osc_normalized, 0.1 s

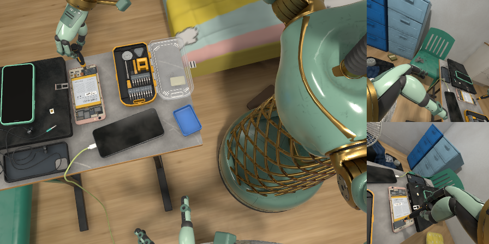R 541 -242 124, 11 6 -99, 80 59 12, 4, tips 12 31 104, 20 49 105, 6 48 105. L 425 165 212, 19 -87 -45, -88 -35 32, 81, tips 13 10 103, 18 -89 104, 3 -89 105. Camera 398 200 853, -7 -29 -95, -97 22 0

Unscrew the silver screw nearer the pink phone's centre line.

[0.002, 0.008, -0.006, 0.005, -0.001, -0.209, 1.00, 0.000, 0.000, 0.000, 0.000, 0.000, 0.000, 0.000, 0.000, 0.000, 0.000, 0.000, 0.000, 0.000, 0.000, 0.000, -1.00, 0.000, 0.000, 0.000, 0.000, 0.000, 0.000, 0.000, 0.000, 0.000]
